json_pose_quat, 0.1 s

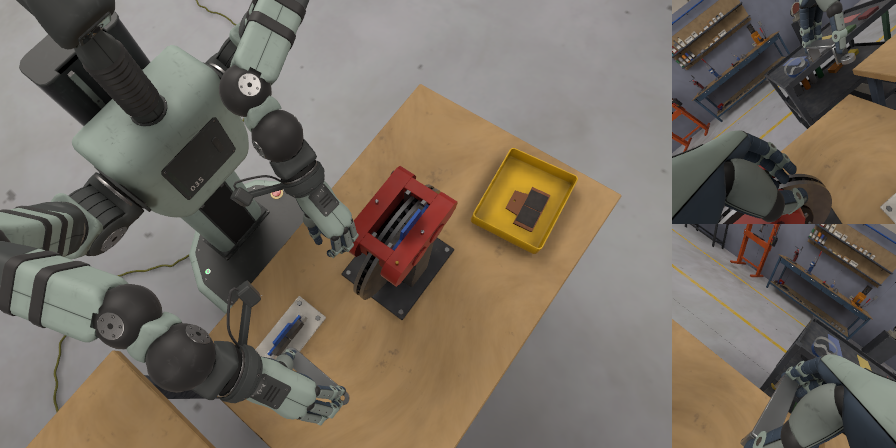R 569 -159 360, 0 30 -95, 100 1 0, 70, tips 12 0 105, 17 82 106, 3 83 106, -10 80 102. L 450 3 312, 2 -24 -97, -100 -1 -1, 16, tips 12 -25 105, 18 -53 105, 3 -53 105, -11 -54 102. Base. Camera 671 -116 1010, -31 21 -93, 77 62 -12
{"right": {"position": [0.569, -0.159, 0.360], "rotation": [0.106, -0.696, -0.701, -0.109], "gripper": 0.070, "thumb": [0.012, 0.000, 0.105], "index": [0.017, 0.082, 0.106], "middle": [0.003, 0.083, 0.106], "ring": [-0.010, 0.080, 0.102]}, "left": {"position": [0.450, 0.003, 0.312], "rotation": [0.080, 0.705, -0.699, 0.091], "gripper": 0.016, "thumb": [0.012, -0.025, 0.105], "index": [0.018, -0.053, 0.105], "middle": [0.003, -0.053, 0.105], "ring": [-0.011, -0.054, 0.102]}, "base": [0.000, 0.000, 0.000]}

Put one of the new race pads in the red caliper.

{"right": {"gripper": 0.055, "thumb": [0.015, 0.041, 0.100], "index": [0.017, 0.052, 0.106], "middle": [0.003, 0.069, 0.105]}, "left": {"position": [0.440, -0.043, 0.280], "rotation": [0.088, 0.703, -0.700, 0.090], "index": [0.018, -0.054, 0.105], "middle": [0.003, -0.054, 0.105]}}
